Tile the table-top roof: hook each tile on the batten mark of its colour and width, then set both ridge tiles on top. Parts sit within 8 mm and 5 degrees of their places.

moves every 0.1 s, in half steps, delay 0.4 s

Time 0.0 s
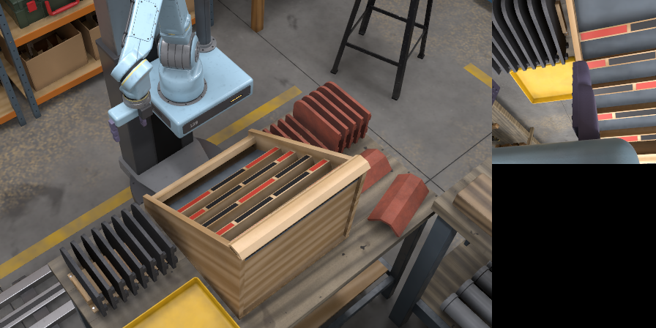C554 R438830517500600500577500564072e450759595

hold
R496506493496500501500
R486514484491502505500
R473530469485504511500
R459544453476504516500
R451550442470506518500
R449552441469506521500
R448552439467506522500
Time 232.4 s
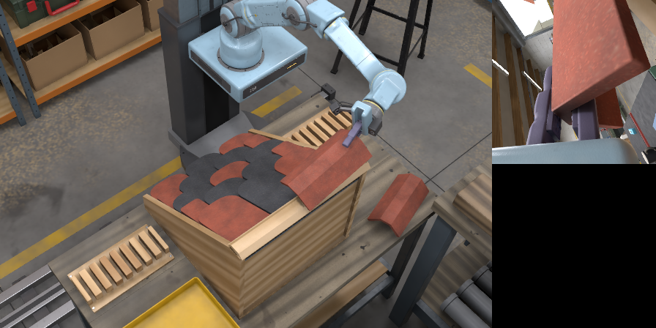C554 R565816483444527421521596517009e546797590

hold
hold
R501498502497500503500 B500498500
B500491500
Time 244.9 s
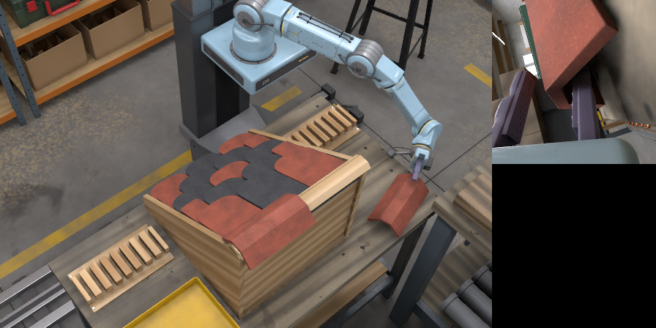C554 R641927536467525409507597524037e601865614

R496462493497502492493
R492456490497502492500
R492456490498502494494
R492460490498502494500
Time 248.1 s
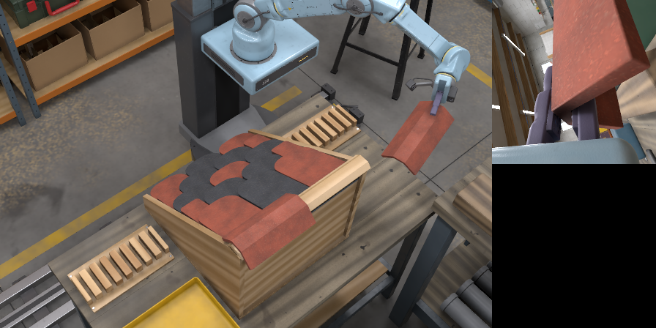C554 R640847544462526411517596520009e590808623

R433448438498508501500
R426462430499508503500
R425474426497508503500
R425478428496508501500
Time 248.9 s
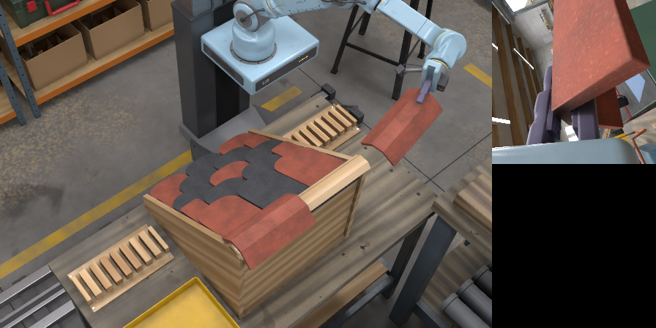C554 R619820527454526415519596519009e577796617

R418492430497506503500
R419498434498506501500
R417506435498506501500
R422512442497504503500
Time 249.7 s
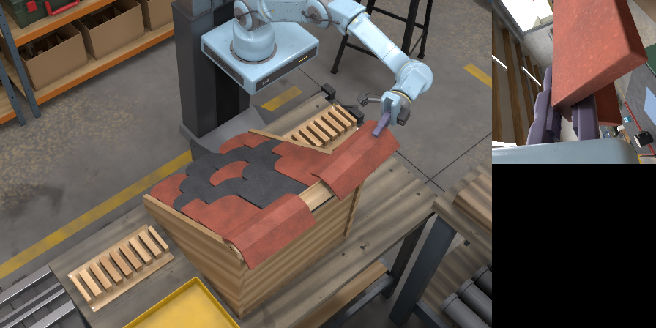C554 R585817495446526420522596517009e563799600

hold
hold
R492510496497502505500
R487524494
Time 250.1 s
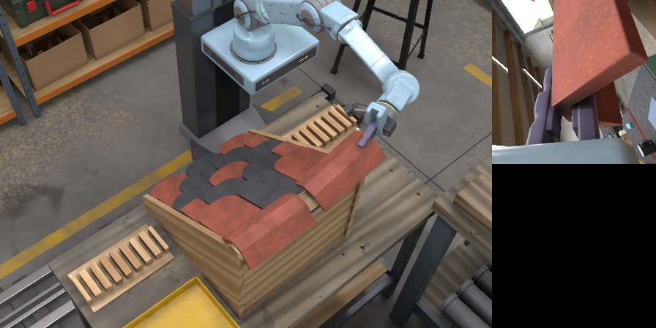C554 R578819490445526420521596516009e558800596

R487532492497502505500
R491524497
R496518499
R497512499
hold
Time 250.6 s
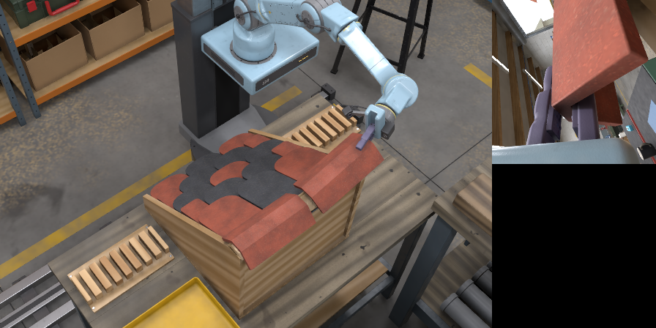C554 R577822489444525421520597516009e558801596

hold
R501498502499500503500
hold
R501498502500500500524
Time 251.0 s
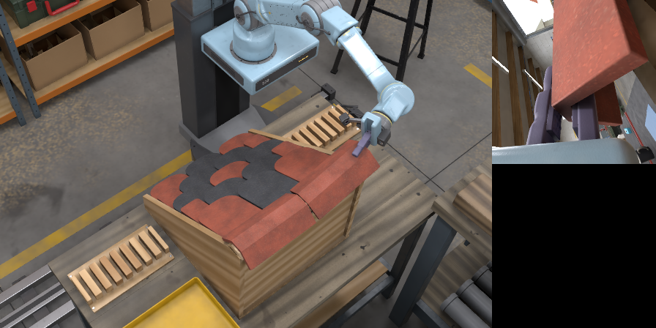C554 R575827488444524421520597515009e558802595

hold
hold
R500500500
hold
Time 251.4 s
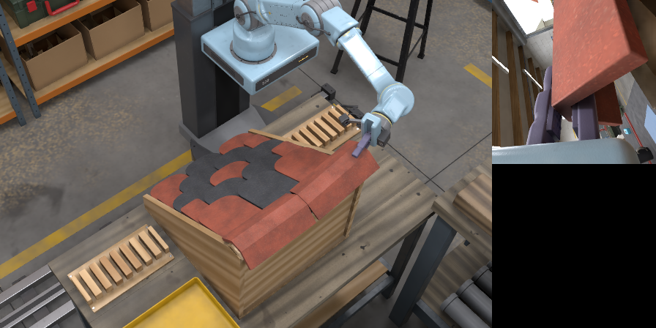C554 R575827488443524421519597515009e558802595

hold
hold
R501504502503500497500
R503510503509500491500
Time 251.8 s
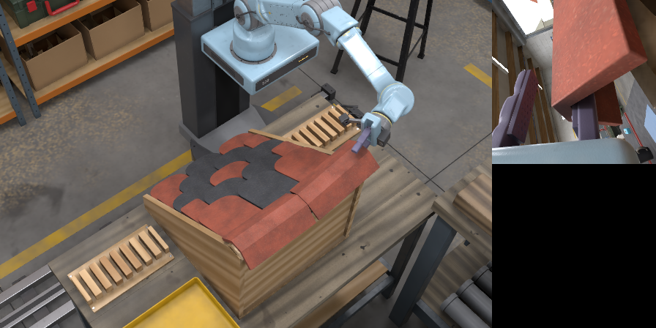C554 R575827488444524421520597516034e558802595

R504518505515500482500
R506524506519500475500
R506524506520500477500
R509518508515500482500
R526512521509500489500
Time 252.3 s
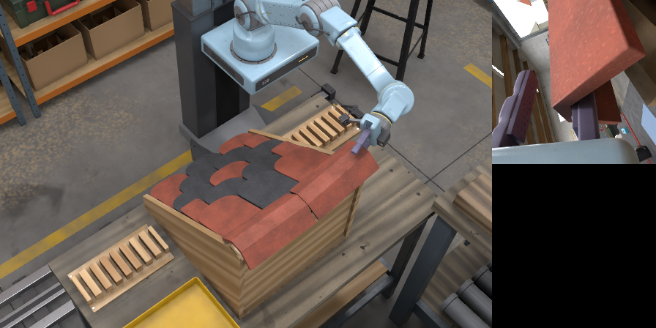C554 R576828489445531422524595520034e558802595

R548506537
R564500552
R565496561500500500515
R541476566
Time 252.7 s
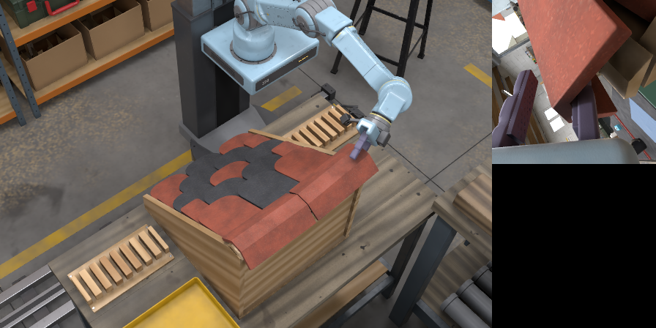C554 R577833490451547427538587531034e555801593

R518458572500500500531
R503442579e491434562
R501442578502500499517
R501454559
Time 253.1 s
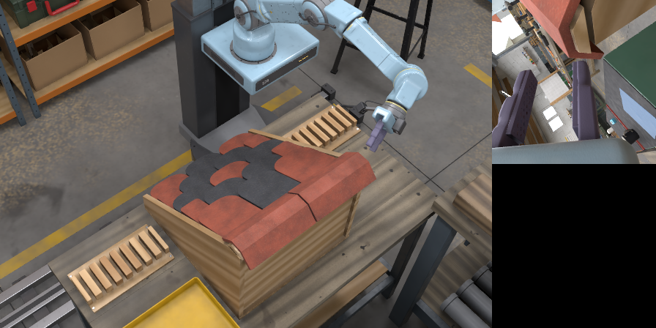C554 R590833502451549427539586532037e560799598

R497470537
R499486517
R500494506
R500500500
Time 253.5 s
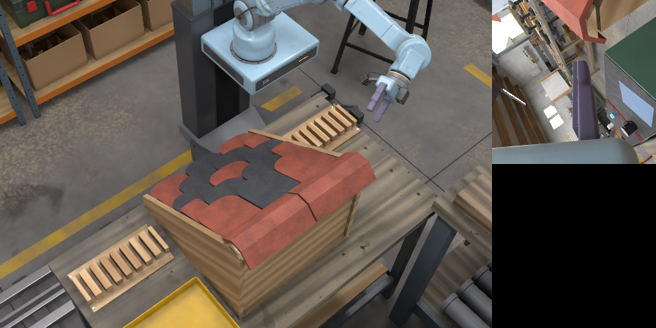C554 R591821518452549427539586532072e558786611

hold
hold
hold
hold
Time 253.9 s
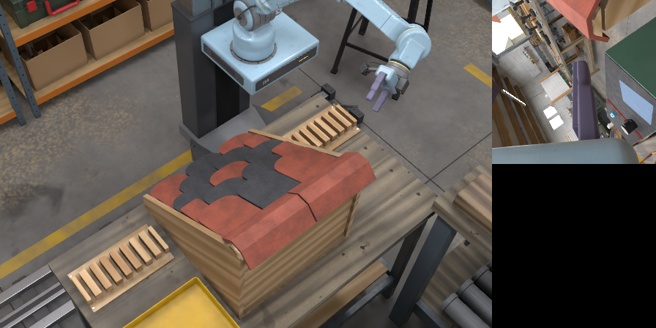C554 R590818522452549428539586532072e557782615

hold
hold
hold
hold
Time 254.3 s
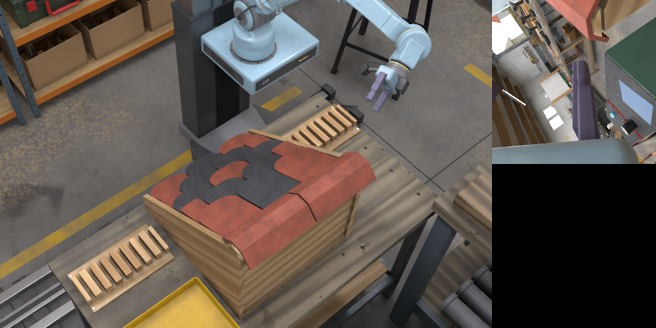C554 R590818522451549428539586532072e557782614

hold
hold
hold
hold
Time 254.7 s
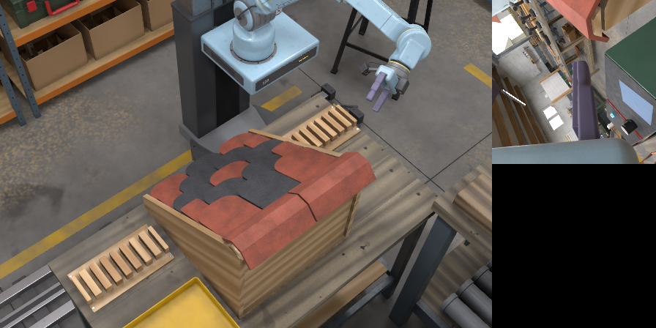C554 R590818522451549428539586532072e557782614

done
